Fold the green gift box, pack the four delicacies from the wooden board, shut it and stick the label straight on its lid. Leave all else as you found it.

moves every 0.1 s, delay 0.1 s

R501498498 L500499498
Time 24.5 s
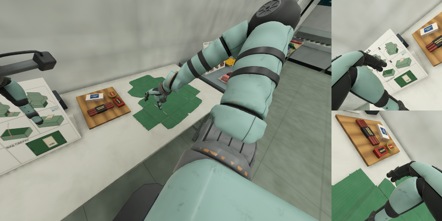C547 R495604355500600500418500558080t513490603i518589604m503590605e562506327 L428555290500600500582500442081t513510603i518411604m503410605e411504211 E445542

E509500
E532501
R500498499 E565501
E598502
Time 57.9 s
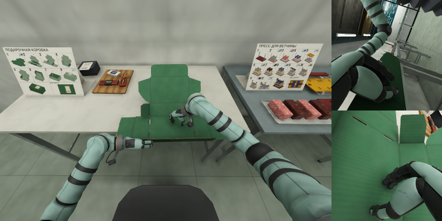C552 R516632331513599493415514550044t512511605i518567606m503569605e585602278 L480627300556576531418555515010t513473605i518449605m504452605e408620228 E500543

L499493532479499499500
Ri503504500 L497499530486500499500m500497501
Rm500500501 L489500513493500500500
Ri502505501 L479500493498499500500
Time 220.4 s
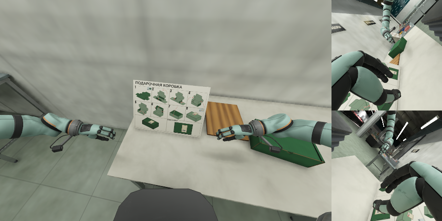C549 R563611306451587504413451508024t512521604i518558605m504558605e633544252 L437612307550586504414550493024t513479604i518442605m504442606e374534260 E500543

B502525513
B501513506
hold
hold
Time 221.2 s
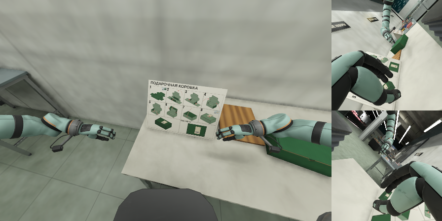C548 R562612307450587504414450508024t512521604i518558605m504558605e630544252 L437612307550587504414550493024t513479604i518442605m504442606e372534261 E500543

hold
hold
R503500501500502501500t500499500i500501500
R512504510502513503500
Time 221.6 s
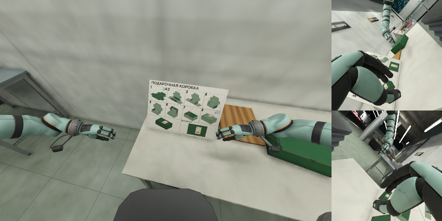C549 R562612306451587504413450508024t512521604i518558605m504558605e632544252 L437612307550587504414550493024t513479604i518442605m504442606e373534261 E500543

R523509519504525505500t500498500i500501500m500501500
R528512523504531505500
R530513525504532505500t500498500i500501500m500502500
R529513525504532506500
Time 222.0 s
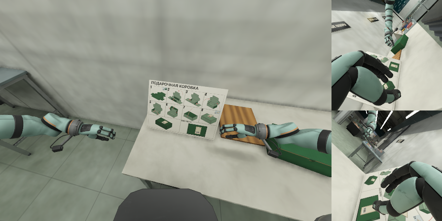C549 R570615315450583523423444531026t512520604i518559605m504559605e633546248 L437612307550587504414550493024t513479604i518442605m504442606e373534261 E500543

R528513526505532506500t501498500i500502500m500502500
R528513527505532505500
R526513528504530505500
R516511530502521503500e497530503
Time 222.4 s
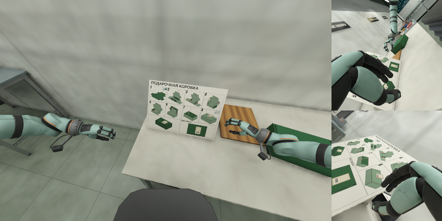C548 R583621327459577550450436558030t513518604i518561605m504561605e634554243 L437612307550587504414550493024t513479604i518442605m504442606e373534261 E500543

R504507530501512501500e495525511
R493503525
R486500516
R483498509
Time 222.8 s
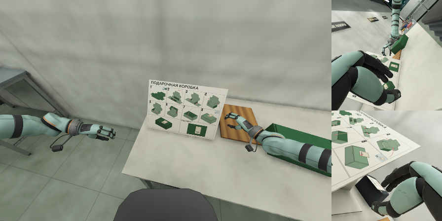C549 R586625340468575558465434566030t513518604i518561605m504561605e632565246 L437612307550587504414550493024t513479604i518442605m504442606e373534261 E500543

R482498504
R481498502501500500500
R481498503
R481499503
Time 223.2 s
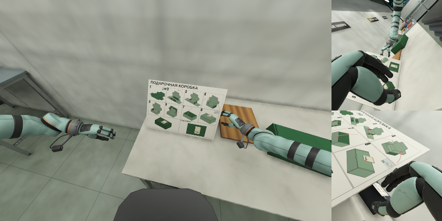C549 R578625343469574559465433566030t513518604i518561605m504561605e631571247 L437612307550587504414550493024t513479604i518442605m504442606e373534261 E500543

R481499503
R481498503
R481498503
R481499503
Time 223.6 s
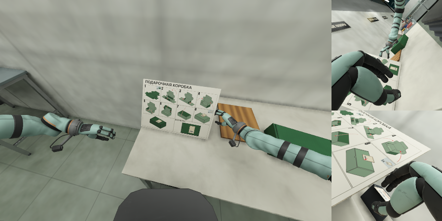C549 R570625345468574559465433565030t513518604i518561605m504561605e628577249 L437612307550587504414550493024t513479604i518442605m504442606e373534261 E500543

R481498503i500500501
R481498503
R481498503
R481498503
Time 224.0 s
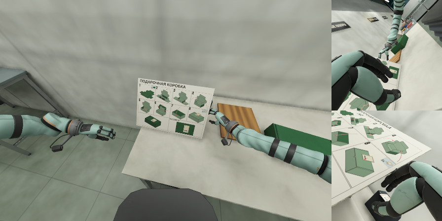C549 R561625347469574559465433565031t513518604i518561606m504561605e626578254 L437612307550587504414550493024t513479604i518442605m504442606e373534261 E500543

R481498503
R481499503
R481499503
R482498503i501501499
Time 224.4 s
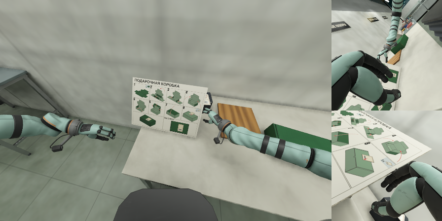C549 R553625348469574559465433565030t513518604i518560606m504561605e623578260 L437612307550587504414550493024t513479604i518442605m504442606e373534261 E500543

R483498503
R489498501
R499498499i500501500
R512498497
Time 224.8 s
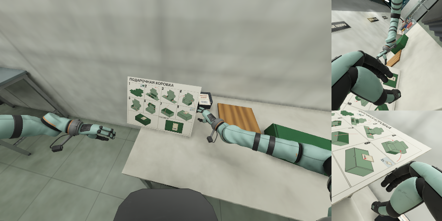C549 R547625350469574559465433565031t513518604i518561605m504561605e621579265 L437612307550587504414550493024t513479604i518442605m504442606e373534260 E500543

R523499494
R528499493
R526498493i500499500
R516499496
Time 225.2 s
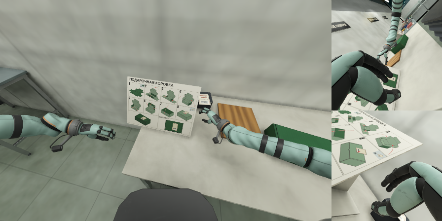C549 R554625348469574559465433565031t513518604i518562605m504561605e624578259 L437612307550587504414550493024t513479604i518442605m504442606e373534260 E500543

R506499498
hold
hold
R505504514507509504500i500501500
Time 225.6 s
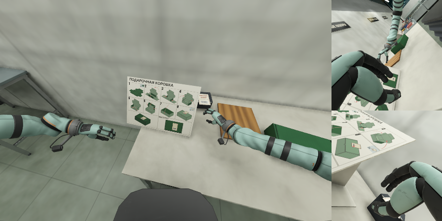C549 R559625347469574559465433565030t513518604i518561605m504561605e625577257 L437612307550587504414550493024t513479604i518442605m504442606e373534261 E500543

R510509528513517508500t500505500i499497500m500499500
R512511533515520509500t500502500i500499500m500498500
R512511534516520509500t500506499i500496499
R512511534516521509500t499500500i500499500
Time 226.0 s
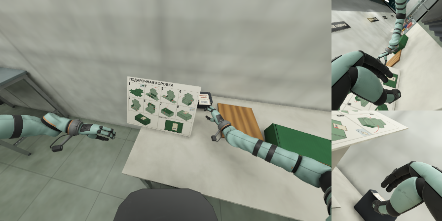C549 R562628358475562575484421560027t513520604i518559605m504560605e618591257 L437612307550587504414550493024t513479604i518442605m504442606e373534261 E500543

R510510531515519508500t500506499i500496500m500499500
R505506518510512505500t501513497i499492499m500496499
Rt500498500i500501500m500499500
Rt500494501
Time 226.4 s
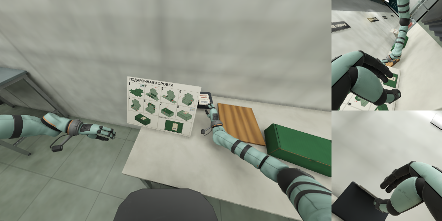C549 R567632370490543590506410544017t513526603i518555605m504558605e603604262 L437612307550587504414550493024t513479604i518442605m504442606e373534260 E500543

hold
R501499501
R501499510
R502500518
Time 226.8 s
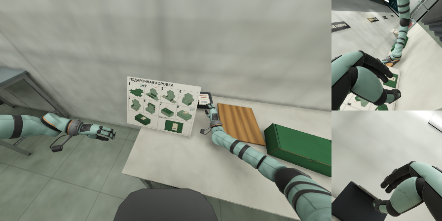C549 R567632371490543590507410543024t513521604i518558605m504558605e602605263 L437612307550587504414550493024t513479604i518442605m504442606e373534261 E500543

R502500519
R502500517
R502500515
R502499513t500502500i500499500m500498500
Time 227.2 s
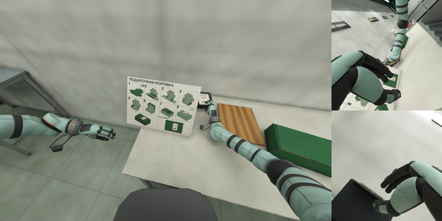C549 R567633379490543590507410543025t513521604i518558605m504558605e598603269 L437612307550587504414550493024t513479604i518442605m504442606e373534260 E500543

R501498508t500504500i500496500m500496500
Rm500496500
Rt500504500i500496500m500496500
Ri500496500m500496500
